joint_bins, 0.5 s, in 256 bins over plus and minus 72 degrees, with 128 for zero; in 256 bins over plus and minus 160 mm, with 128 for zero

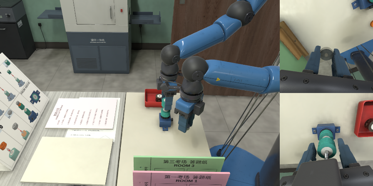R joints -44 34 43 0 -77 19, 467 153 118, 0 0 -100, 41 -91 0, 53. L joints 20 -8 110 0 -102 137, 367 321 172, 0 0 -100, -38 -92 0, 29. Torso joints 816. Base. Camera 343 928 746, 24 -77 -60, -95 -30 0

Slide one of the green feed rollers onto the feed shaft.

128 124 147 128 113 128 143 128 128 128 128 128 128 0 128 128 128 128
